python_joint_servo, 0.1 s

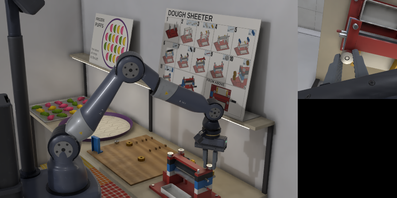R joints 20 45 69 0 66 119, 561 -186 960, 0 0 -100, -66 75 0, 23. Torso joints 514. Base. Camera -227 -1352 1669, 40 87 -31, 91 -42 0
arm.servo_j([0.356, 0.791, 1.197, 0.000, 1.153, 2.070])
arm.gripper.move(0.023)
torso.move(0.514)
base.move(0.000, 0.000, 0.000)

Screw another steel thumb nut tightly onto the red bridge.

arm.servo_j([0.355, 0.791, 1.196, -0.001, 1.155, 2.071])
arm.gripper.move(0.033)
